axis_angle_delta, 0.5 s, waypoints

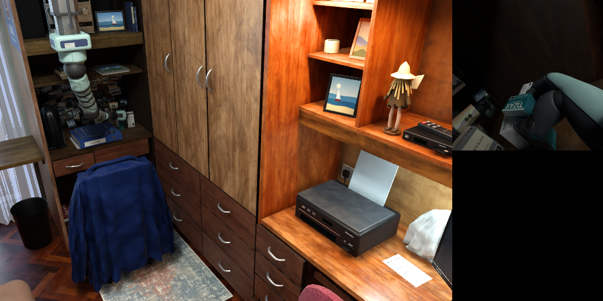R 586 -399 124, 89 -17 -42, -18 -98 0, 36, tips 16 20 124, 23 71 125, 5 71 125, -13 70 122, -32 67 109. Base. Camera -2219 461 1146, 75 -50 -43, -55 -83 0

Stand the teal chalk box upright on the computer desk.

position: -0.5 0.3 3.0; gripper: 2.0; thumb: 0.1 1.4 -0.3; index: -0.1 -0.8 -0.1; middle: 0.0 -0.5 -0.1; ring: 0.1 -0.4 0.0; little: 0.0 0.0 0.0
